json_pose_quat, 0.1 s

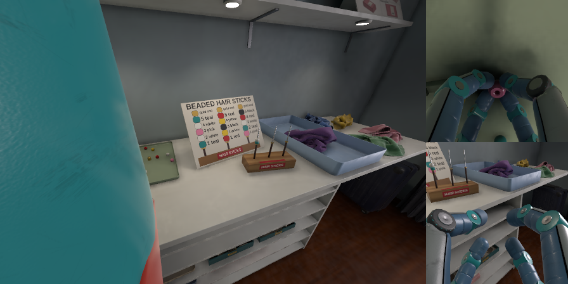R 320 -30 147, 85 53 0, 38 -61 -70, 30, tips 0 -22 123, 22 0 123, 0 21 123, -22 0 123. L 73 719 18, 0 0 -100, 92 39 0, 12, tips 0 13 124, 13 0 125, 0 -13 125, -13 0 125. Base. Head 58 28. Camera 123 77 408, 47 75 -47, 85 -53 0
{"right": {"position": [0.320, -0.030, 0.147], "rotation": [0.437, -0.705, 0.074, -0.554], "gripper": 0.030, "thumb": [0.000, -0.022, 0.123], "index": [0.022, 0.000, 0.123], "middle": [0.000, 0.021, 0.123], "ring": [-0.022, 0.000, 0.123]}, "left": {"position": [0.073, 0.719, 0.018], "rotation": [0.002, 0.553, 0.833, 0.002], "gripper": 0.012, "thumb": [0.000, 0.013, 0.124], "index": [0.013, 0.000, 0.125], "middle": [0.000, -0.013, 0.125], "ring": [-0.013, 0.000, 0.125]}, "base": [0.000, 0.000, 0.000], "head": [1.013, 0.488]}

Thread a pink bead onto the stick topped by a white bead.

{"right": {"position": [0.320, -0.029, 0.147], "gripper": 0.029, "index": [0.021, 0.000, 0.123], "ring": [-0.021, 0.000, 0.123]}, "left": {"rotation": [0.002, 0.553, 0.833, 0.001], "gripper": 0.000, "thumb": [0.000, 0.008, 0.121], "index": [0.005, 0.000, 0.119], "middle": [0.000, -0.005, 0.120], "ring": [-0.005, 0.000, 0.119]}}
